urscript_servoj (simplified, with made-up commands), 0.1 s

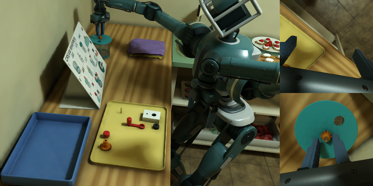R joints 118 75 -111 52 -88 99 -140, 398 -667 1007, 0 1 -100, 90 43 0, 25. L joints -9 126 31 125 -50 84 -135, 317 270 1090, 0 0 -100, 0 100 0, 110. Torso joints 354. Base. Camera 888 940 1758, -36 -74 -57, -92 39 7
right: servoj([2.0643, 1.3177, -1.9427, 0.9015, -1.5370, 1.7297, -2.4471])
right: rq_move(196)
left: servoj([-0.1502, 2.2056, 0.5383, 2.1752, -0.8701, 1.4673, -2.3497])
left: rq_move(0)
set_torso([0.354])
set_base([0.000, 0.000, 0.0000])

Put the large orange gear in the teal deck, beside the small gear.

right: servoj([2.1155, 1.3534, -1.9147, 1.0505, -1.5704, 1.7811, -2.3837])
